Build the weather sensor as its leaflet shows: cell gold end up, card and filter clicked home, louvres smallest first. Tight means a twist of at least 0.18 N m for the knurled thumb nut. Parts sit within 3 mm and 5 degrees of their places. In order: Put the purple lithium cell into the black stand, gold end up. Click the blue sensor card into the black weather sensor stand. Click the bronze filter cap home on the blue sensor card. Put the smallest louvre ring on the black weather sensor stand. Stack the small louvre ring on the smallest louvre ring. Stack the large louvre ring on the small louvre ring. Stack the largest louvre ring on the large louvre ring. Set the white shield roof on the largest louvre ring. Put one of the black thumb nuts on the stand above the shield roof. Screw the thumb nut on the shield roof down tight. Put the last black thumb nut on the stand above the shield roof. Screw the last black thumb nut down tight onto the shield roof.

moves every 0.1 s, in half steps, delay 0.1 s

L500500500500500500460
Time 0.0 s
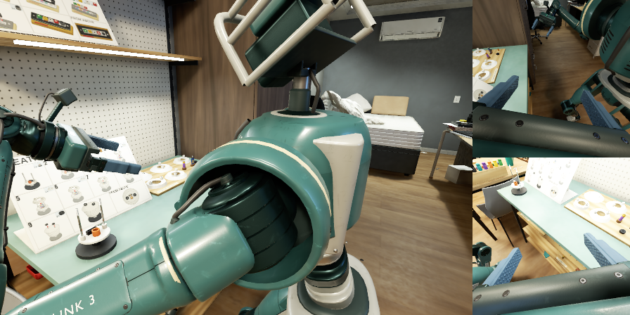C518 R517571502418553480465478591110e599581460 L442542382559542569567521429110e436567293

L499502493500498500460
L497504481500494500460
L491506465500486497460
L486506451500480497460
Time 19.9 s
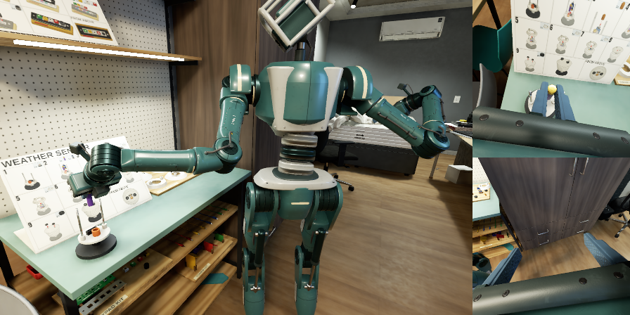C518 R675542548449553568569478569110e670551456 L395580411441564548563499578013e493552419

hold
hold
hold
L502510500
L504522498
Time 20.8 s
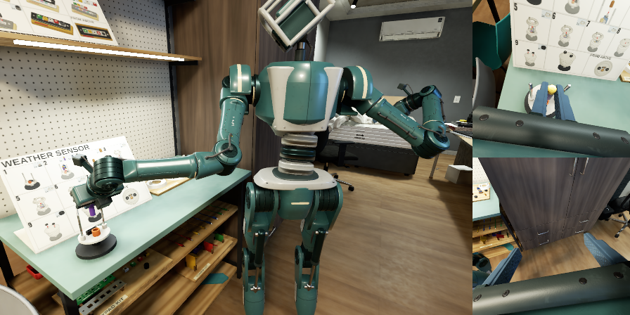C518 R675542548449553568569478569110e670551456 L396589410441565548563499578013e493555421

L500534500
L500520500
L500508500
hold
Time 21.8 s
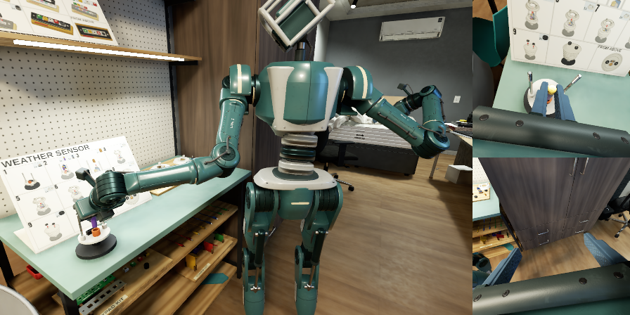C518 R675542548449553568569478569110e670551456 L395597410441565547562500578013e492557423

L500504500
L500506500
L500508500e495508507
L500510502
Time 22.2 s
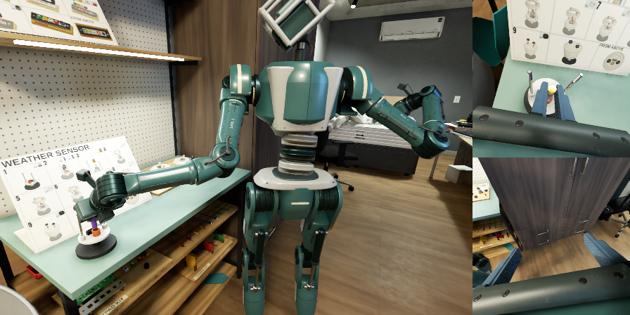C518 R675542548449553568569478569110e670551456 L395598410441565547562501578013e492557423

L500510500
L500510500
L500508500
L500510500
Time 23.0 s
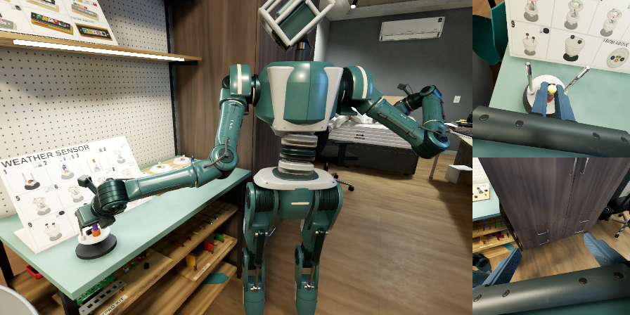C518 R675542548449553568569478569110e670551456 L395602411441565547562501578013e491559425

L500510500
hold
L500500500
hold
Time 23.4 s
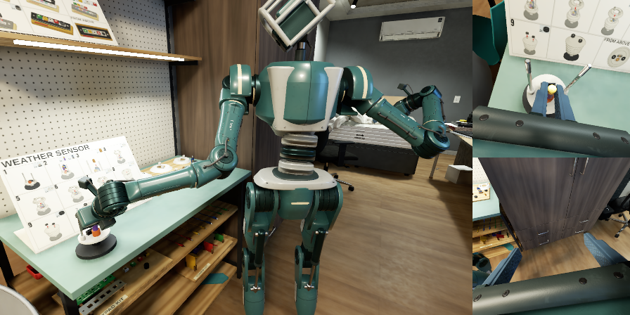C518 R675542548449553568569478569110e670551456 L395603411440565547562501578013e490559425

hold
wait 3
L500500498500500500513
hold
hold
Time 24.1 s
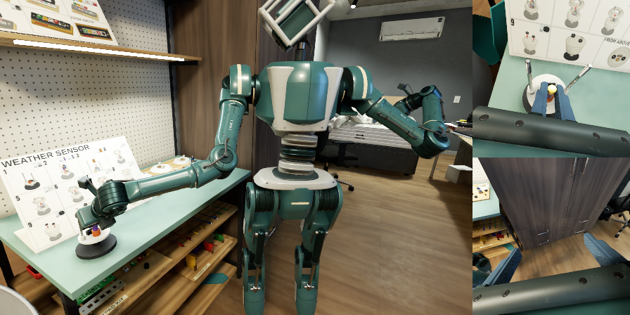C518 R675542548449553568569478569110e670551456 L395603410441565547562501578018e490559425

hold
hold
hold
L507492495
L519482490500500498500
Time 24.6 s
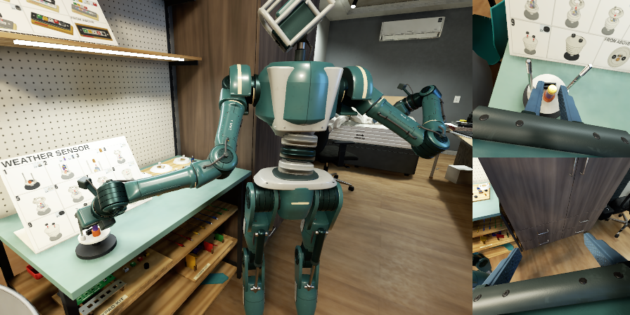C518 R675542548449553568569478569110e670551456 L395603410441565547562501578026e490559425

L530470494498500496500
L537460509493500493500
L543458539488498485500
L543460569485498478500e560488492
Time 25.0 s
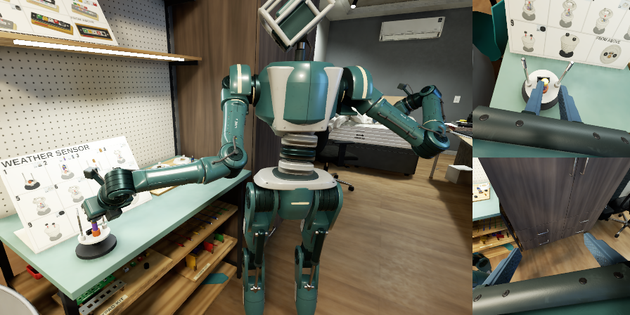C518 R675542548449553568569478569110e670551456 L402596411443570544562501578026e498557423

L539464586483500476500e541500503
L536468590483500478500e523508509
L532472593485500480500e511508507
L530476595487500479500e494516513
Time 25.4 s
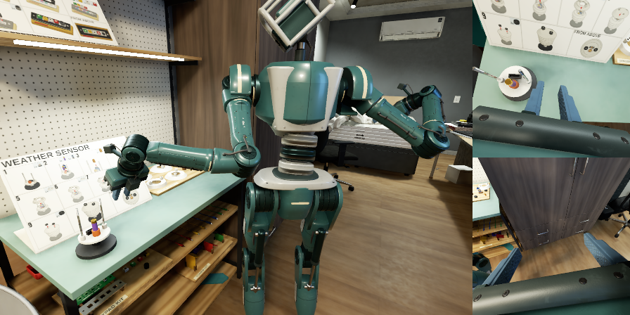C518 R675542548449553568569478569110e670551456 L411588430456583533561501579026e508556423

L529478597487502479500e481518512
L525480600488502481500e472510506
L521484600488502483500e464504501
L519486600490502485500e452504502
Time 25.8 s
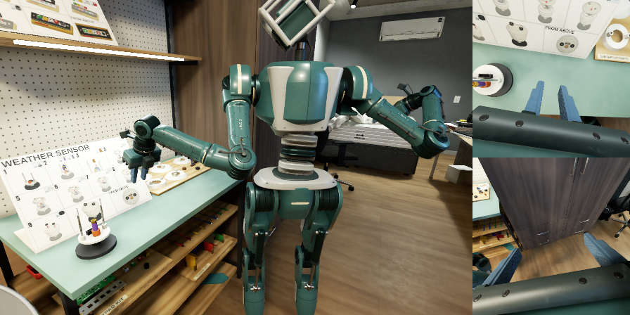C518 R675542548449553568569478569110e670551456 L417583451468592524562501579026e505559425

L517490601490504487500e444504501
L517492603493504489500e436498500
L515494605493504491500e427502509
L511496603495504493500e422510524
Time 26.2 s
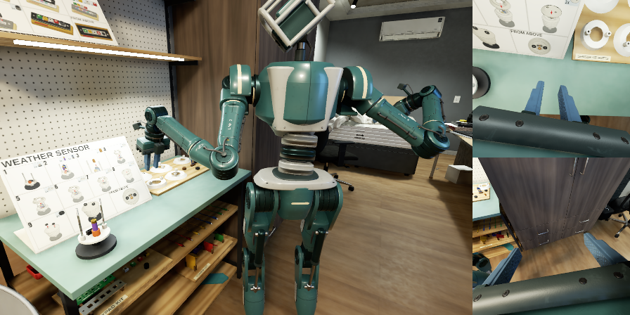C518 R675542548449553568569478569110e670551456 L421581473477596518564501577026e493559425

L510498606497506492500e417510533
L509500604497506494500e411490526
L509502604498504496500e409484528
L509504604498504496500e411488542
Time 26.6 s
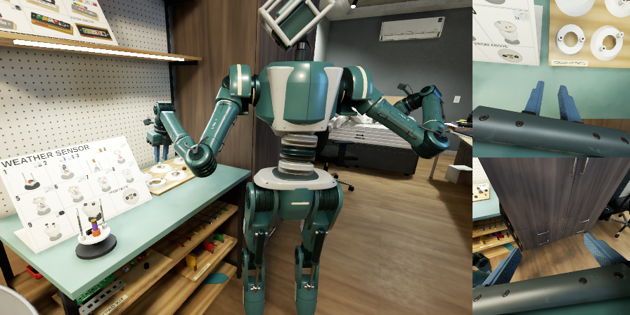C518 R675542548449553568569478569110e670551456 L424581496482597515567501575026e474560431

L508506606e411482548
L507508604500502500500e414476551
L509510604e421480561
L510510606502500502500e420470565
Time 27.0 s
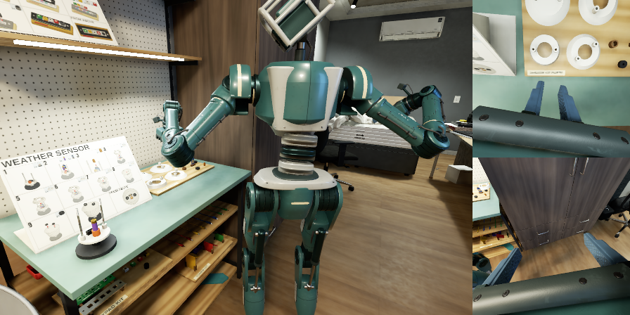C518 R675542548449553568569478569110e670551456 L426583519483598514568501573026e455556441

L510510606504500501500e428468570
L512512605504498503500e440476580
L513512605506496503500
L513514605506496503500
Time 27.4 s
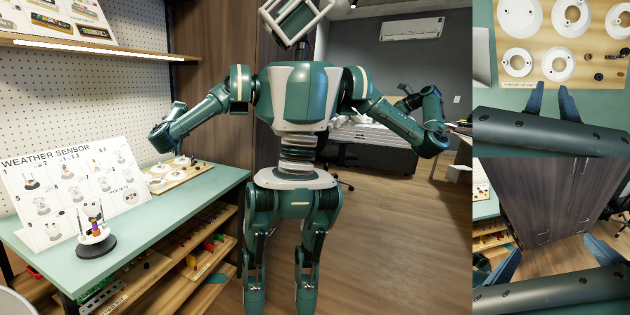C518 R675542548449553568569478569110e670551456 L428586542481597516567501574026e439549458

L515516605509494505500
L515516605509490507500e482496595
L517518603509488507500e502518596
L519520602509488509500e522538596
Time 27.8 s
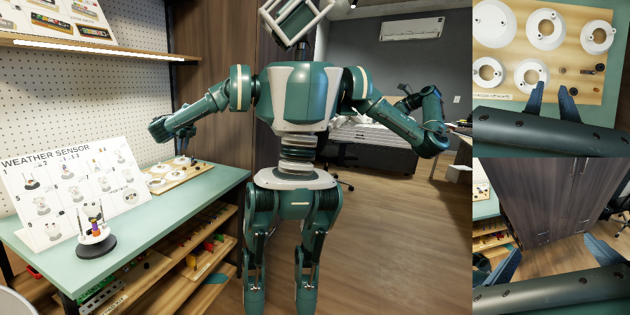C518 R675542548449553568569478569110e670551456 L432589564475595518562501578026e431546478

L523526600509488509500e538548592
L526530593509488509500e543544585
L524532576507490507500e533524568
L519532556507492505500e522512550
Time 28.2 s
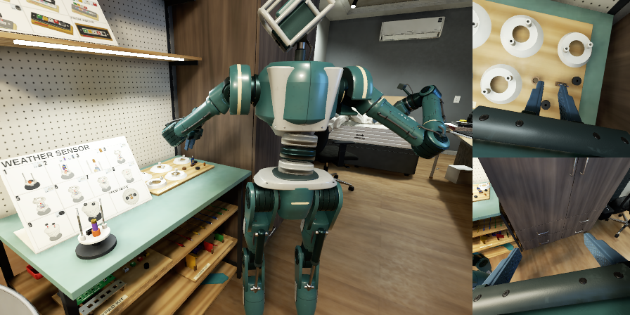C518 R675542548449553568569478569110e670551456 L436595584467592521554501584026e438554498

L510528533504496503500e513506526
L506522515e505502511
L503512506502500500500e500498502
hold
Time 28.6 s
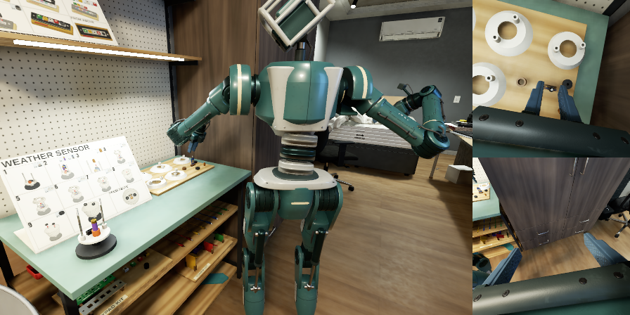C518 R675542548449553568569478569110e670551456 L438600590464591521551500586026e441556505

L502502500
hold
hold
hold
L500510502500500500516
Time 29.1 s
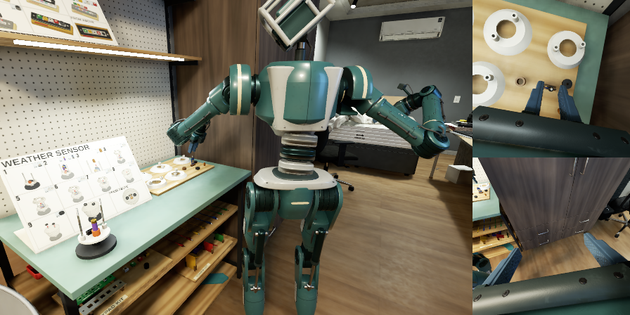C518 R675542548449553568569478569110e670551456 L438601590464591522551500586026e441555505

L500524502
L498538502
L498548502
L500548502e504506503
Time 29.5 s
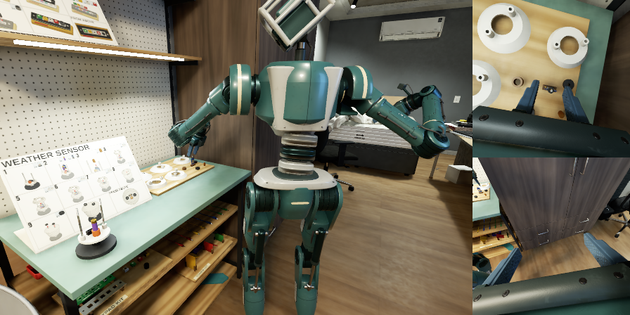C518 R675542548449553568569478569110e670551456 L438607591464591522551500586042e442557505

L500542502e499496504
L498528502e499496504
L500518500
L500508500
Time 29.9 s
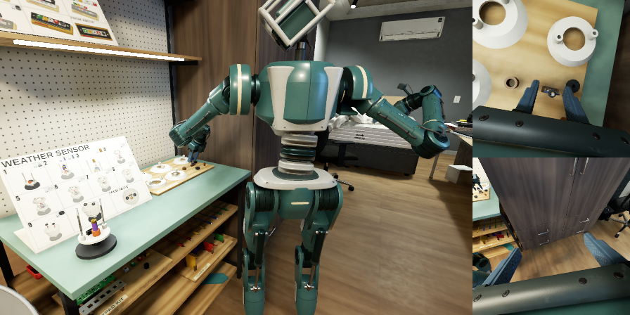C518 R675542548449553568569478569110e670551456 L438615591464591522551500586042e443557506

hold
hold
L502500500500500500460
L500500500500500500460
L500500500500500500460
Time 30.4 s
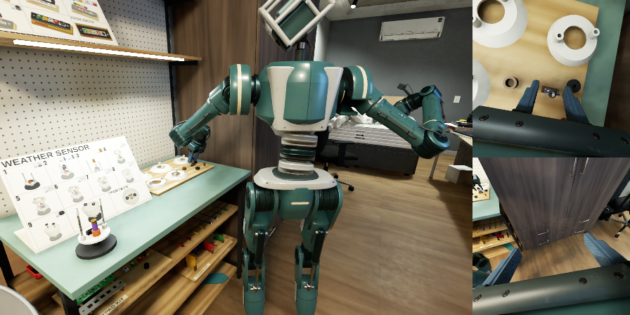C518 R675542548449553568569478569110e670551456 L438615591464591522551500586038e443558506

L500500500500500500466
hold
hold
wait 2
L500486500
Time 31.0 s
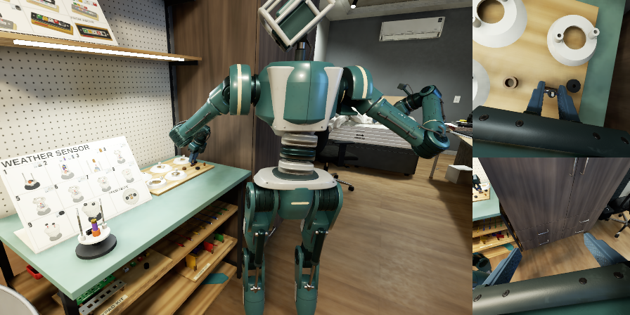C518 R675542548449553568569478569110e670551456 L438615591464591522551500586023e443558506

L500472498
L498454488498496498500
L496442472498488496500
L494432450497480492500
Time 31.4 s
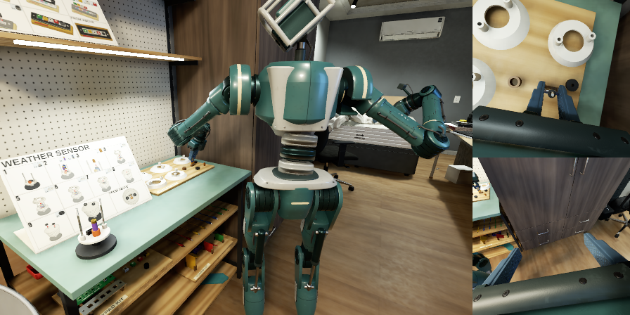C518 R675542548449553568569478569110e670551456 L438610590464591521550500586023e441556505

L491428433495476489500
L488428421494476487500
L485434417495476489500
L481440414495478489500
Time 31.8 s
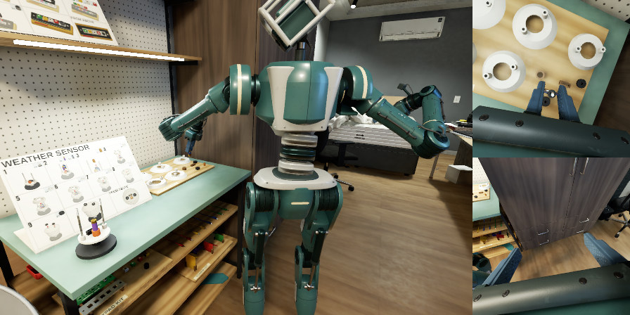C518 R675542548449553568569478569110e670551456 L436594577468594513536499593023e434548497

L478446410495480489500e463432430
L480456420496486488500e477446430
L483466430497492490500e494478434
L479470430497494492500e510514434
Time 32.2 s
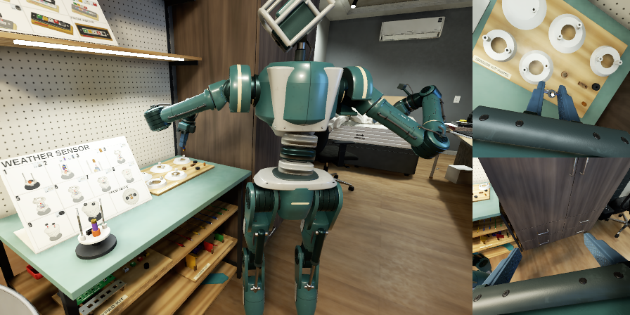C518 R675542548449553568569478569110e670551456 L432583558475597507523499597023e426535482

L471472419497496494500e523534426
L464474408497498494500e527522414
L459478402497502494500e526502408
L457482401498504496500e533502413
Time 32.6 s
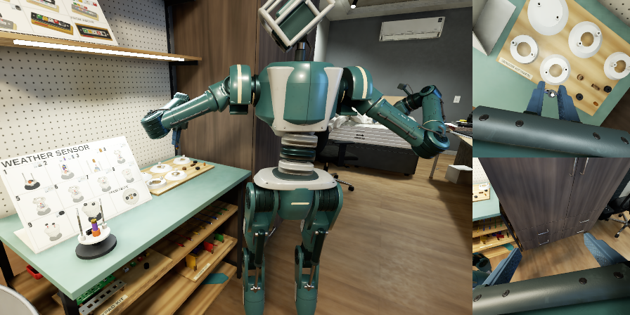C518 R675542548449553568569478569110e670551456 L426576541480598505520499598023e430540466

L457486401498508496500e544516418
L457490401498510498500
L457496399498510500500
L457498399498510500500
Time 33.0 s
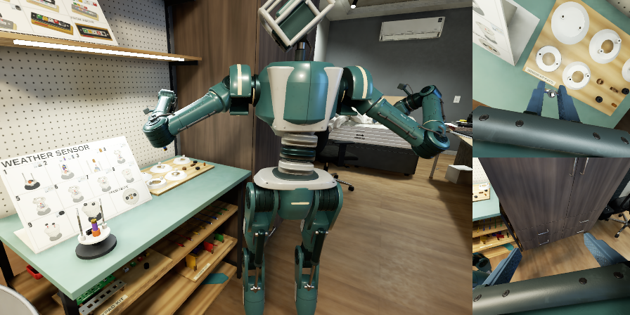C518 R675542548449553568569478569110e670551456 L416573520483598505526500597023e439542448

L459500398498512500500e559516440
L461504400500512502500e560514448
L463506398501512504500
L465506398501510504500
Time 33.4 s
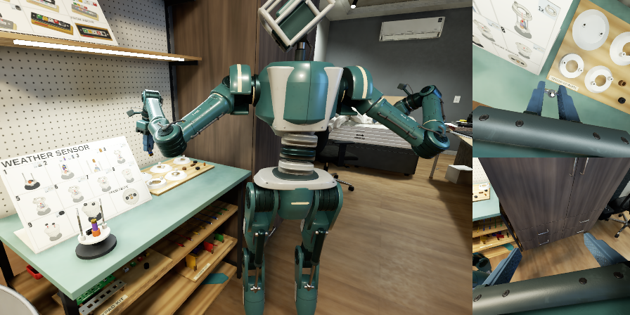C518 R675542548449553568569478569110e670551456 L407572498483598507534500594023e452546434

L469508399501510504500
L471508399501510506500e556506467
L473508399503508508500e556522481
L475510398503506508500e553520485
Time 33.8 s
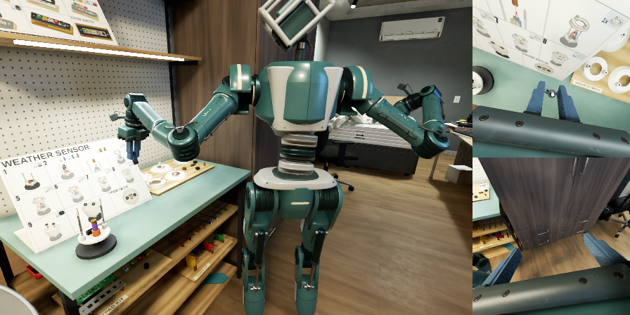C518 R675542548449553568569478569110e670551456 L400574476480598509542500591023e465546425

L479512396503506508500e549514486
L481512396503506508500e543510488
L483514397503504510500e534522500
L485514399503502510500e529522504
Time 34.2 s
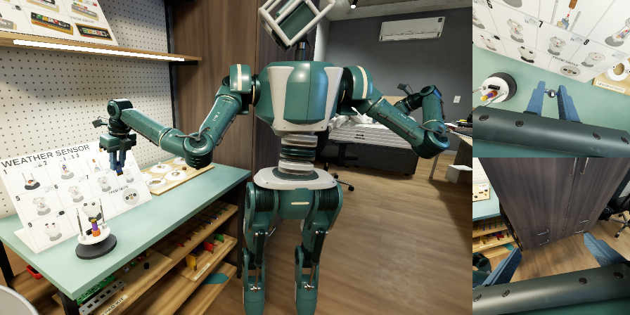C518 R675542548449553568569478569110e670551456 L395576453475596513546500589023e475549422

L487518397503502510500e526508497
L489518399503502510500e521496491
L489522397503500510500e512510502
L492530404503500510500e503516510
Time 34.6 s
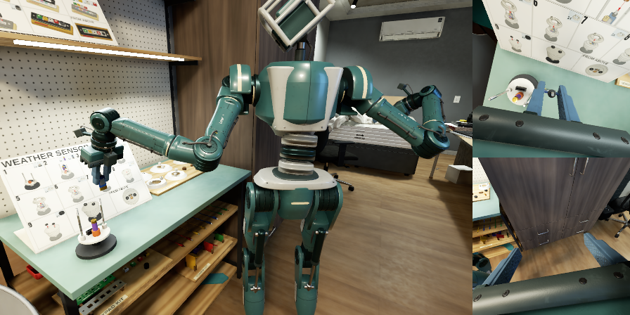C518 R675542548449553568569478569110e670551456 L392580431469593517547500588023e481552422

L494548424503500508500e503514510
L495560446503500506500e503512510
L498564472501500504500e504516512
L499558494e504518514
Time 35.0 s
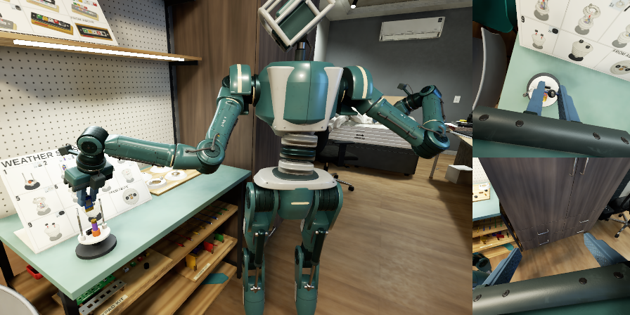C518 R675542548449553568569478569110e670551456 L390589413463591520548500588023e481555424

L500542502e503516510
L500524502
L500512500
hold
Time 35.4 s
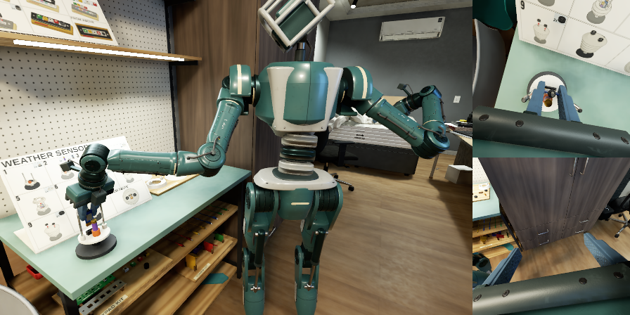C518 R675542548449553568569478569110e670551456 L390599413462591520548501588023e482558426

hold
hold
L500500502
L500502502502500498500
L501504504502498498500
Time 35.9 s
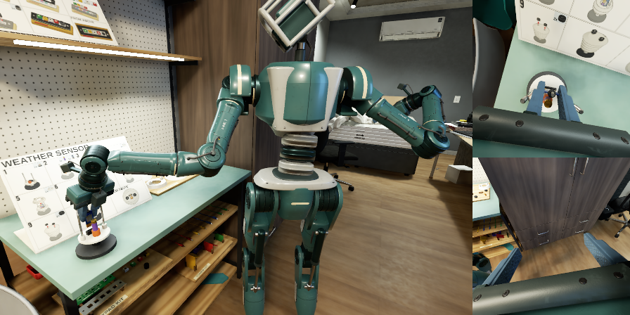C518 R675542548449553568569478569110e670551456 L390600413463591520548501588023e482558426

hold
L500504500
L500508500
L500510500
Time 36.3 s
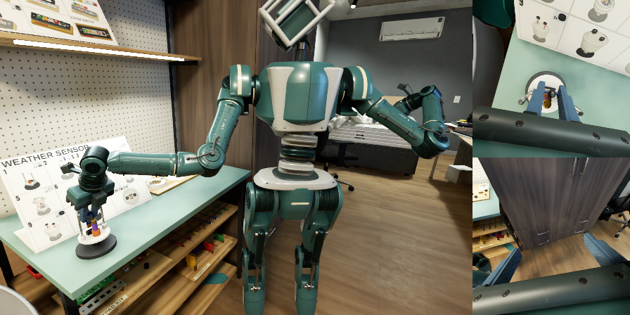C518 R675542548449553568569478569110e670551456 L390600413463591520547500588023e481558426

L500512500
L500512498
L500510498
L500512498500500500500
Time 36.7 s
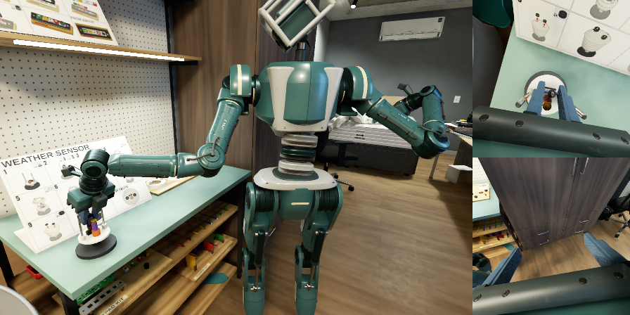C518 R675542548449553568569478569110e670551456 L390602413463591520547499588023e481558427

L500518500
L500522500
L498502498500500500500
L500502498500500498500
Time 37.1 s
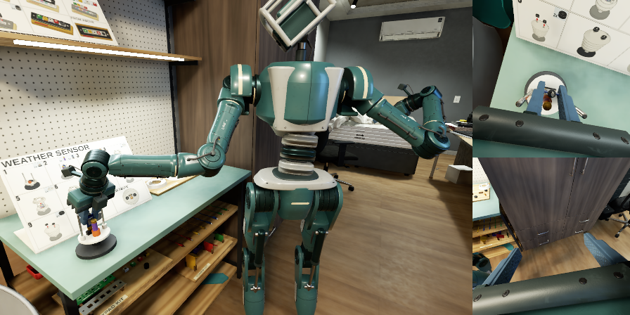C518 R675542548449553568569479569110e670551456 L390602413462590521547499588023e481558427

hold
L500500502
hold
hold
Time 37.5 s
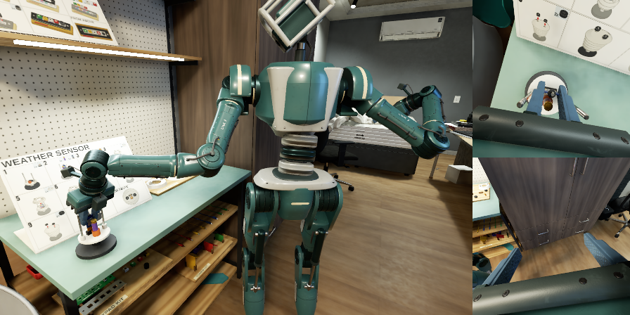C518 R675542548449553568569478569110e670551456 L390603413463591520547500588023e481558426

hold
L502496502
L502492502
L500492502
L500494500
